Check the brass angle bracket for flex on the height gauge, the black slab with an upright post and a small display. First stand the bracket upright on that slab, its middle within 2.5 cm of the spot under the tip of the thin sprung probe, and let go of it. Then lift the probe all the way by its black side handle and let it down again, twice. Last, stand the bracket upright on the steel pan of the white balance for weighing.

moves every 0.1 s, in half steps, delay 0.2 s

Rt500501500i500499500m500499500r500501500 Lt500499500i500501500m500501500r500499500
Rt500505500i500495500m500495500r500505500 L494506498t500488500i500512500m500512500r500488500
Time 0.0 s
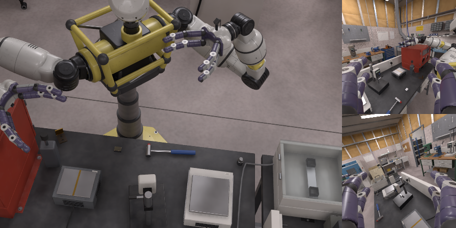C551 R390823497586507449450530419202t529383735i529616735m471616735r471384735e266853639 L527824585421507439439507579202t529617735i529383734m471383734r471617734e632928661

L486514494i500512500m500512500r500488500
Rt500504500i500496500m500496500r500504500 L470532487502504498500t500490500i500511500m500511500r500489500
Rt500503500i500496500m500496500r500504500 L455550481502506496500t500494500i500511500m500511500r500489500
Rt500503500i500496500m500496500r500504500 L441564474504506494500t500495500i500511500m500511500r500489500
Rt500503500i500496500m500496500r500504500 L435572472504506494500t500494500i500511500m500511500r500489500
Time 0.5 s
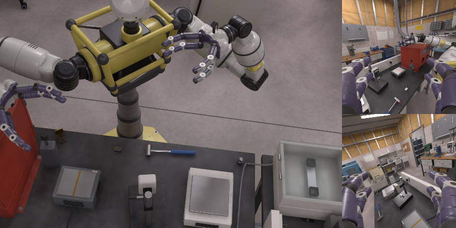C551 R390823497586507449450530419196t529389735i529611735m471611735r471389735e266853639 L522829583420508440440507580182t529604735i529397735m471397735r471603735e630929660

Rt500503500i500496500m500496500r500504500 L431574470504506494500t500493500i500511500m500511500r500489500
Rt500503500i500496500m500496500r500504500 L431576470502506496500t500492500i500511500m500511500r500489500
Rt500503499i500497499m500497499r500503499 L431576472504506496500t500492500i500511500m500511500r500489500e463542479
Rt500503499i500497499m500497499r500503499 L431576472504506494500t500492500i500511500m500511500r500489500e461540477
Rt500503500i500496500m500496500r500504500 L431574470504508494500t500491500i500512500m500512500r500489500
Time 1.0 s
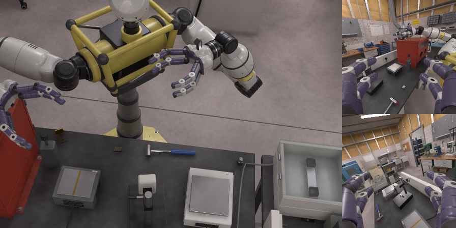C551 R390823497586507449450530419183t529395735i529603735m471603735r471397735e266853639 L505848576418513445445507583152t529592735i529415735m471415735r471585735e623938655

Rt500504500i500495500m500495500r500505500 L429574472504508494500t500491500i500512500m500512500r500488500
Rt500504500i500495500m500495500r500505500 L429572476504506494500t500491500i500512500m500512500r500488500
Rt500504500i500495500m500495500r500505500 L425570476504506492500t500491500i500512500m500512500r500488500
Rt500503500i500495500m500495500r500505500 L425568480504506494500t500490500i500512500m500512500r500488500
Rt500503500i500495500m500495500r500505500 L423568482506506494500t500490500i500512500m500512500r500488500
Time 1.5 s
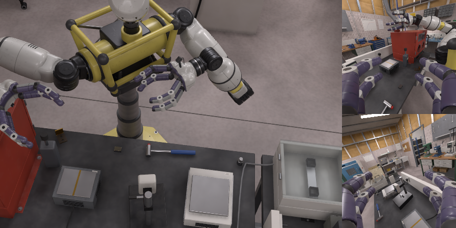C551 R391823497586507449450530419171t529401734i529597735m471597735r471403735e266853639 L486868569415519451451507587120t529578735i529432735m471432735r471568735e613948650

Rt500504500i500495500m500495500r500505500 L418566483506506492500t500490500i500512500m500512500r500488500
Rt500504500i500495500m500495500r500505500 L416562485504508492500t500489500i500512500m500512500r500488500e455514467
Rt500504500i500495500m500495500r500505500 L412560489504508492500t500488500i500512500m500512500r500488500e451516466
Rt500504500i500495500m500495500r500505500 L414556493504506494500t500488500i500512500m500512500r500488500
Rt500504500i500495500m500495500r500505500 L412552495504506494500t500488500i500512500m500512500r500487500
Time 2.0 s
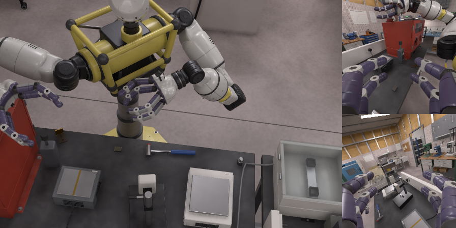C551 R390823497586507449450530419158t529406734i529589734m471589734r471411734e266853639 L464885565413526458458506591086t529562735i529451735m471451735r471550735e602953643

Rt500504500i500495500m500495500r500505500 L408552497504508492500t500487500i500512500m500512500r500487500
Rt500505500i500495500m500495500r500505500 L408548501504508492500t500487500i500512500m500512500r500488500
Rt500505500i500494500m500494500r500505500 L404546503506508492500t500487500i500506500m500506500r500494500
Rt500505500i500494500m500494500r500506500 L404544507506508492500t500487500i500505500m500505500r500495500e441500460
Rt500504500i500494500m500494500r500506500 L404540509504508492500t500498499i500502499m500502499r500498499e435500460
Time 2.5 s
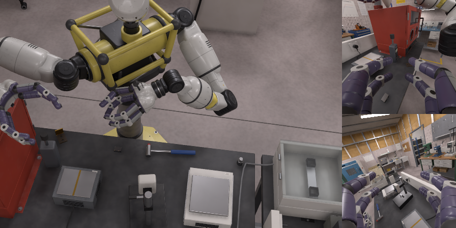C551 R390823497586507449450530419143t529413734i529582734m471582734r471418734e266853639 L440899565412533466465505594047t529541735i529469735m471469735r471531735e590955634

Rt500504500i500495500m500495500r500506500 L404538513504506494500t500495498i500511497m500511497r500489497
Rt500504500i500494500m500494500r500506500 L403534515504506494500t500495500i500501500m500501500r500499500
Rt500505500i500495500m500495500r500505500 L399534515504508494500t500492499i500508498m500508498r500492498
Rt500505500i500495500m500495500r500505500 L401530517504508492500t500487496i500515494m500515494r500485494
Rt500505500i500495500m500495500r500505500 L403528517504508492500t500499500i500497501m500497501r500504501
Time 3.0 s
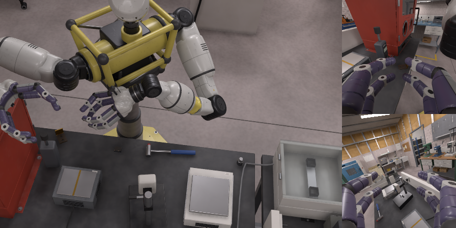C551 R390823497586507449450530419128t529420734i529573734m471573734r471427734e266853639 L415910568412539474473502596029t529530734i529475734m471476734r471524734e573954624

Rt500505500i500495500m500495500r500505500 L409526517504506494500t500503502e431490470
Rt500505500i500495500m500495500r500505500 L428522514502506496500e443496480
Rt500505500i500495500m500495500r500505500 L452514508502504498500
Rt500505500i500495500m500495500r500505500 L478506503
Rt500505500i500495500m500495500r500505500 L492502502500500500500
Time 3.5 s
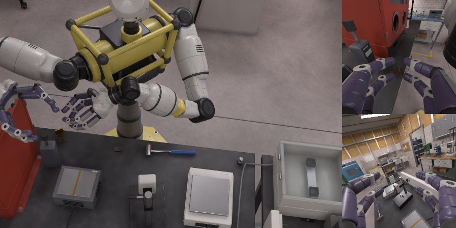C551 R390823497586507449450530419113t529428734i529566734m471566734r471434734e266853639 L392917573413545482480500598029t529528735i529474734m471474734r471527734e556950615

Rt500505500i500495500m500495500r500505500 Li500499500m500499500
Rt500505500i500495500m500495500r500505500
Rt500505500i500495500m500495500r500505500
Rt500505500i500495500m500495500r500505500
Rt500505500i500495500m500495500r500505500
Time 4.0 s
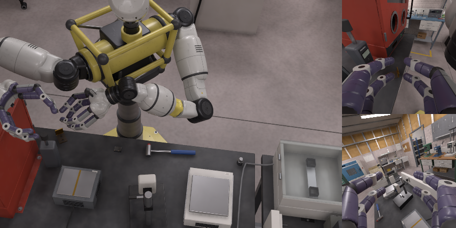C551 R390823497586507449450530419098t529436734i529559734m471559734r471441734e266853639 L390917573413546482480500598030t529528735i529472734m471472734r471527734e554950615

Rt500505500i500495500m500495500r500505500
Rt500505500i500495500m500495500r500505500
Rt500505500i500495500m500495500r500505500
Rt500505500i500495500m500495500r500505500
Rt500505500i500495500m500495500r500505500
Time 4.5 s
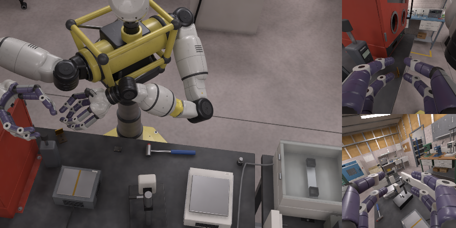C551 R390823497586507449450530419083t529444734i529552734m471552734r471448734e266853639 L390917573413545482480500598030t529528735i529472734m471472734r471527734e554950615

Rt500504500i500495500m500495500r500505500
Rt500505500i500495500m500495500r500505500
Rt500504500i500495500m500495500r500505500
Rt500504500i500495500m500495500r500505500
Rt500504500i500495500m500495500r500505500
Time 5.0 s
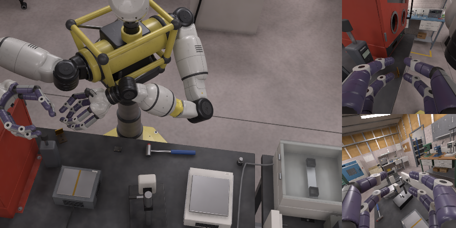C551 R390823497586507449450530419068t529451734i529545734m471545734r471455734e266853639 L390917573413545482480500598030t529528735i529472734m471472734r471527734e554950615

Rt500504500i500495500m500495500r500505500
Rt500504500i500495500m500495500r500505500
Rt500504500i500495500m500495500r500505500
Rt500504500i500495500m500495500r500505500
Rt500504500i500495500m500495500r500505500
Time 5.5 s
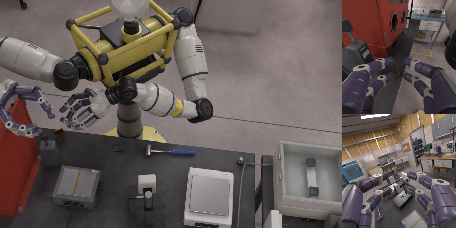C551 R390823497586507449450530419055t529457734i529537734m471537734r471463734e266853639 L390917573413545482480500598030t529528735i529472734m471472734r471527734e554950615

Rt500504500i500495500m500495500r500505500
Rt500504500i500495500m500495500r500505500
Rt500504500i500495500m500495500r500505500
Rt500504500i500495500m500495500r500505500
Rt500504500i500495500m500495500r500504500
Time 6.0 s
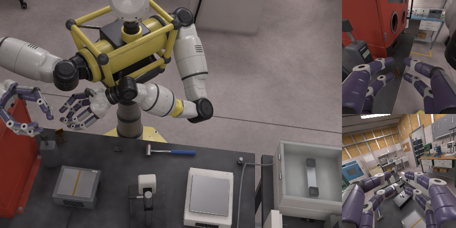C551 R390823497586507449450530419041t529464734i529530734m471530734r471470734e266853639 L390917573413545482480500598030t529528735i529472734m471472734r471527734e554950615

Rt500504500i500495500m500495500r500505500
Rt500504500i500495500m500495500r500504500
Rt500504500i500495500m500495500r500505500
Rt500504500i500495500m500495500r500505500
Rt500504500i500495500m500495500r500505500
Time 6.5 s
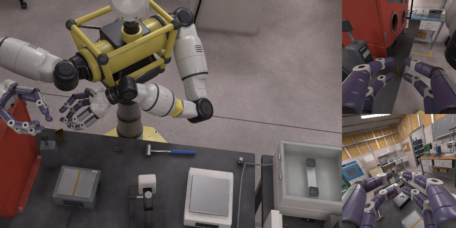C551 R390823497586507449450530419027t529470734i529523734m471523734r471477734e266853639 L390917573413545482480500598030t529528735i529472734m471472734r471527734e554950615

Rt500504500i500495500m500495500r500505500
Rt500504500i500495500m500495500r500505500
Rt500504500i500495500m500495500r500505500
Rt500504500i500495500m500495500r500505500
Rt500504500i500495500m500495500r500505500
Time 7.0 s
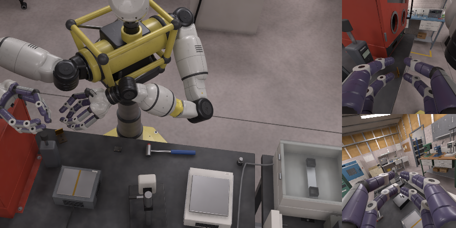C551 R390823497586507449450530419013t529477734i529515734m471515734r471484734e266853639 L390917573413545482480500598030t529528735i529472734m471472734r471527734e554950615

Rt500504500i500496500m500496500r500505500
Rt500504500
Rt500504500 L498502500
Rt500504500 L490508498
Rt500504500 L478516495
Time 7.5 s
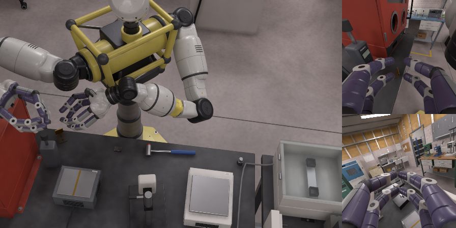C551 R390823497586507449450530419001t529483734i529509735m471512735r471489735e266853639 L390917573413545482480500598030t529528735i529472734m471472734r471527734e554950615

Rt500504500 L460530493
Rt500505500 L448544490
Rt500501500i500498500m500497499r500503499 L450552490e466524507
Rt500503499i500494498m500493498r500507498 L462548491e474528511
L478540495
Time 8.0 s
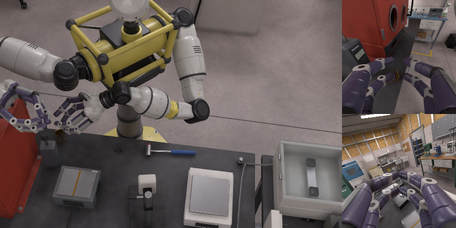C551 R390823497586507449450530419000t529488735i529511735m471512735r471489735e266853639 L381925572413546483480500598030t529528735i529472734m471472734r471528734e550951614

L486530498
Rr500506497
L498506500
Rm500494497r500505497
Lt500495500i500505500m500505500r500495500
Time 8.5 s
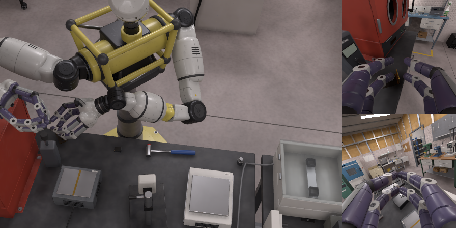C551 R390823497586507449450530419000t529487735i529509735m471511736r471489735e266853639 L376932571413545482480500598030t529528735i529472734m471472734r471528734e546956616

Ri500496498
Rm500495498 Lt500495500i500505500m500505500r500495500
Rt500503498m500496498r500505498 Lt500495500i500505500m500505500r500495500
Lt500495500i500505500m500505500r500495500
Lt500495500i500505500m500505500r500495500
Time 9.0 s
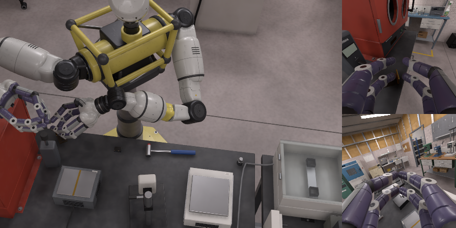C551 R390823497586507449450530419000t529487735i529509735m471510735r471489735e266853639 L377933571413545482480500598020t529522735i529477734m471477734r471523735e546956616

Rt500502499 Lt500495500i500505500m500505500r500495500
Rm500496498r500504498 Lt500495500i500505500m500505500r500495500
Lt500495500i500505500m500505500r500495500
Ri500497498 Lt500495500i500505500m500505500r500495500
Lt500496500i500505500m500501500r500495500
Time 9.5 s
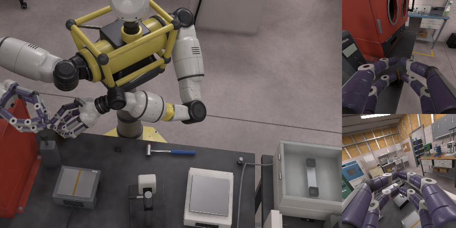C551 R390823497586507449450530419000t529487734i529509735m471511735r471489735e266853639 L377933571413545482480500598004t529514735i529485735m471484735r471515735e546956616

Lt500498499i500503499m500504498r500497498
Lt500493496i500511494m500513494r500488494
Rm500497498 Lt500498498i500504497m500506497r500495497
Rt500502499r500503498 L500498500t500499499i500502499m500504499r500497499
L504488500
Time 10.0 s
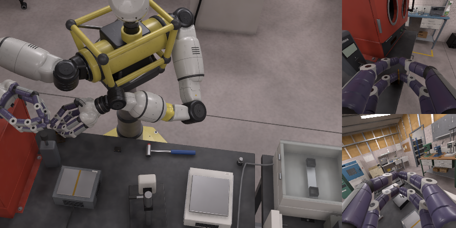C551 R390823497586507449450530419000t529487734i529510734m471511735r471489735e266853639 L377933571413545482480500598000t529510734i529489734m471487734r471512734e546956616

L508476500
L512456502
L516444503e515456476
L514450504e525446475
Ri500497499 L510466502e525452479
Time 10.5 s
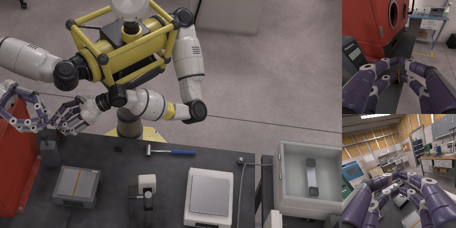C551 R390823497586507449450530419000t529487734i529510734m471511734r471489734e266853639 L378926571413545482480500598000t529511734i529488734m471486735r471512734e546953615

L504484502e514476490
Le506494498
Rt500501499
Rm500497499
hold
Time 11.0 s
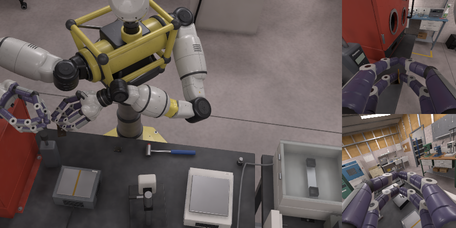C551 R390823497586507449450530419000t529487734i529510734m471511734r471489734e266853639 L380920571413546482480500598000t529511734i529488734m471486735r471512734e551944611

Rt500502499
hold
hold
R510498492e497502484 L512498492500498500500
R527494485502500500500e493500464 L528496485500494500500
R551490470506502500500e494488436 L553492472502492500500
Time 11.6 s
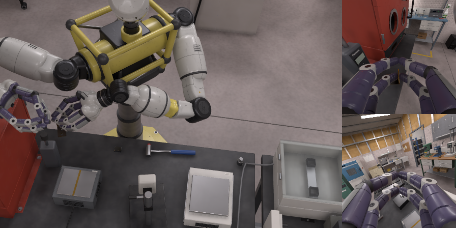C551 R390823497586507449450530419000t529487734i529509734m471511734r471489734e266853639 L380920571413545482480500598000t529511734i529488734m471486735r471512734e551944611

R571486458508504500500 L571490464502490500500
R586482451508504498500 L585486457502486502500
R594482447508504498500m500498499r500502499e523422417 L594484451502484502500
R596484445508504498500e525432403 L598484447504484500500
R596490443508502500500e527442397 L596486447504484500500
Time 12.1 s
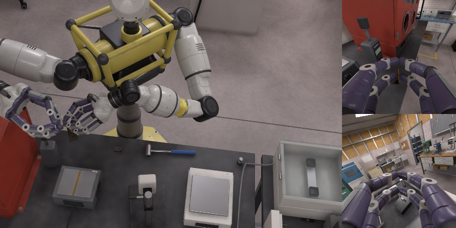C551 R407820487585510448448535422000t529487734i529509734m471511734r471489734e267844624 L397918562415545474470499595000t529511734i529488734m471486735r471512734e561945614

R594496447506502502500e531450395 L594486451504484500500
R594504449506500502500r500503499e535454397 L594486453504484500500
R592520451506498506500m500497499e539458397 L594484451502484500500
R590540453506496510500e539470393 L596486449502482500500
R579562463505494516500e535486399 L596486447504482500500
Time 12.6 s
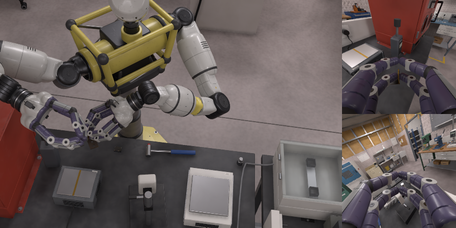C551 R431819473584518449446540426000t529487734i529509734m471511734r471489734e275827598 L422914549419545463457495590000t529511734i529488734m471486735r471512734e576944619

R565578472503492520500e533490415 L596484447504482500500
R544594485501488522500e526496435 L596486447502482498500
R528602495499486524500e520502449 L596486447500482498500
R512608504499486526500 L594488447500482500500
R502606512499486526500 L588494445500480500500e531496519
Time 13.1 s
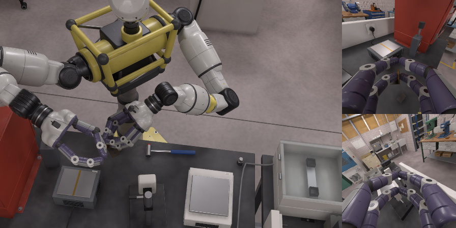C551 R448839466583535456445533423000t529487734i529509734m471511734r471489734e285821575 L448910534425546452443493582000t529511734i529488734m471486735r471512734e589942625

R495608518499484526500 L588494443498478498500e527494517
R491606518499484526500 L584498443498478496500e526494515
R487606520499486528500 L580500441496478496500
R487606522499486528500 L580504439496476496500
R487604522497486526500e513492484 L578502438494476498500
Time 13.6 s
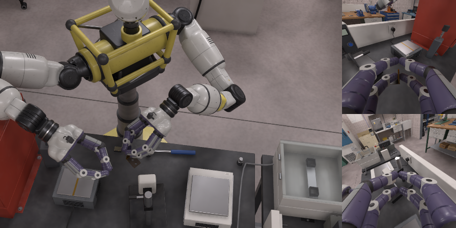C551 R448868469579552466451519415000t529487734i529509734m471511734r471489734e285826567 L471908519435547440430494571000t529511734i529488734m471486735r471512734e598940630

R487608522499486528500e519486481 L576504436494476496500
R489606520499486528500e523482479 L568508434494478496500
R498504502500500502500 L471498523502508502500
hold
L463494537500506500500
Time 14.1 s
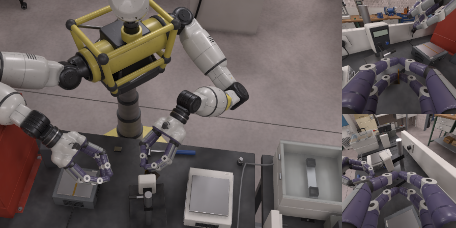C551 R446883473574561470455512412000t529487734i529509734m471511734r471489734e287826564 L490910503447546429419498558000t529511734i529488734m471486735r471512734e602938632

R500498498
L500502496m500504498
hold
hold
R500502498 L500500500
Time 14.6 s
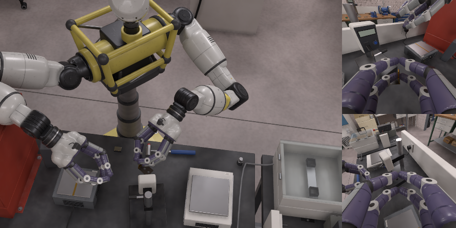C551 R446882473574561470455511411000t529487734i529509734m471511734r471489734e287826564 L482909510442546433423496564000t529511734i529488734m471486735r471513734e602938632

hold
hold
hold
Ri500497499
R500492500e490518488 L500492500e510482502
R500478500e483532475 L500478500e524450505
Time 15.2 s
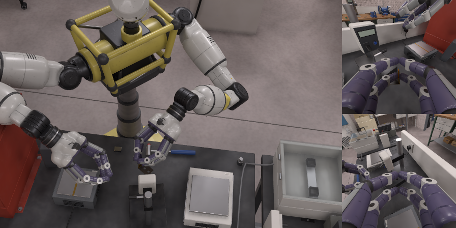C551 R446883473574561470455511412000t529487734i529509734m471511734r471489734e287826564 L482909510442546433423496564000t529511734i529488734m471486735r471513734e602938632

R500462500e481532469 L500462500e530424505
R500450500e485524467 L500450502e528414503
R500504498 L500506498500500500500e494512500
hold
R498496502
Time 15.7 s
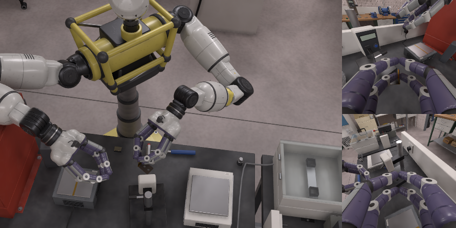C551 R446880473573561470455511412000t529487734i529509734m471511734r471489734e284830561 L483905510443546432423496563000t529511734i529488734m471486735r471513734e607928632

hold
hold
L500500502
hold
hold
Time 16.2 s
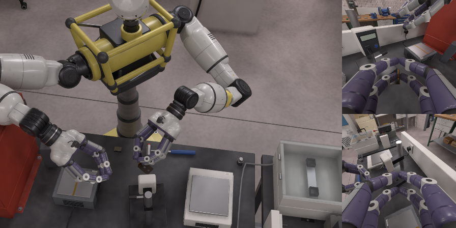C551 R445880473574561470455511412000t529487734i529509734m471511734r471489734e284830561 L482906510442546432423496564000t529511734i529488734m471486735r471513734e604932632

hold
Re504488506
Re513458520
Re521436531
Re525432533
Re527436531
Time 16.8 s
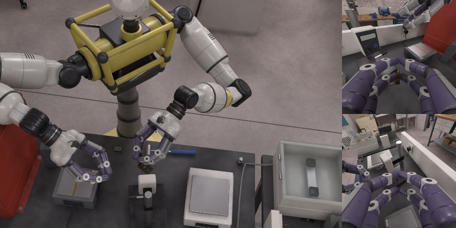C551 R445880472574561470455512412000t529487734i529509734m471511734r471489734e286826563 L482906510442546432423496564000t529511734i529488734m471486735r471513734e605932632

Re529440531
Re529446527
Re529448527
Re531450523
Re531454521
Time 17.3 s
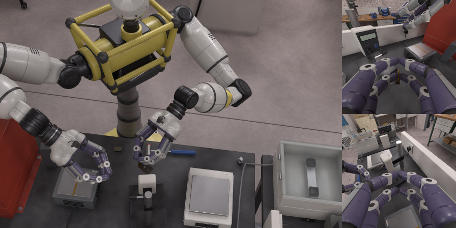C551 R446879473574561470455511412000t529487734i529509734m471511734r471489734e293810571 L482906510442546433423496564000t529511734i529488734m471486735r471513734e605932632

Re531458521
Re531460519
Re531460519
Re528466515
hold
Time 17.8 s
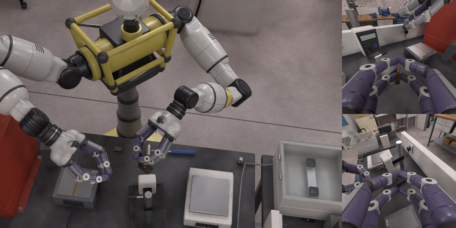C551 R445879473574561470455512412000t529487734i529509734m471511734r471489734e301798576 L482906510442546433423496564000t529511734i529488734m471486735r471513734e605932632

hold
hold
R500494500e486510494 L500494500e508482500
R500480500e467520483 L500480500e518454503
R500464500e455522475 L500464500e524428505
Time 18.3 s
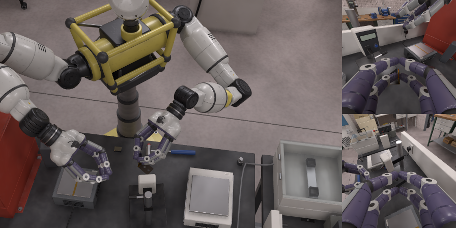C551 R445880472574561470455511412000t529487734i529509734m471511734r471489734e305794578 L482906510442546432423496564000t529511734i529488734m471486735r471513734e605932632

R500450500e453518472 L500450500e522418503
R502444500e457516473 L502444500e518416501
R500452500e469506477 L502450500e514428500
R500460500e475504477 L500458500e510440502
R502460500e473506477 L500460500e510442502
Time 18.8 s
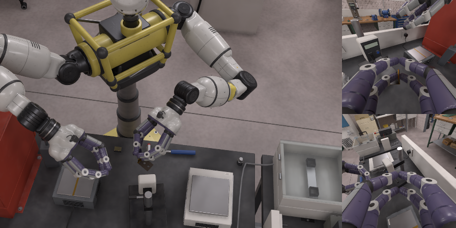C551 R445869473574561470455511412000t529487734i529509734m471511734r471489734e295798573 L482896510442545432423496563000t529511734i529488734m471486735r471513734e609915633

R502458500e473508475 L500458500e510440502
R500460502e473518471 L500458502e510442502
R500466500e471528467 L500466500e508448504
R500480498e473540463 L500482500e508460506
Re483536473
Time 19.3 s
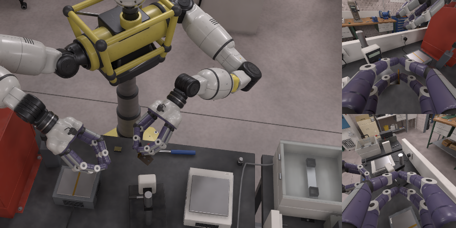C551 R445859473574561470455511412000t529487734i529509734m471511734r471489734e288800566 L482885510442546432423496563000t529511734i529488734m471486735r471513734e612899634

R502502500
L502500500
hold
hold
hold
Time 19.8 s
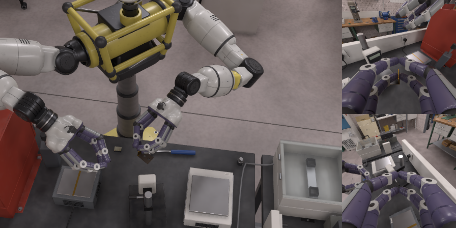C551 R446856472574561470455512412000t529487734i529509734m471511734r471489734e284807561 L482883510442546432423496563000t529511734i529488734m471486735r471513734e613895634

hold
hold
R502512502500500502500 L506510496
R506526502502498506500 L514526492
R512544502502496512500 L529552485
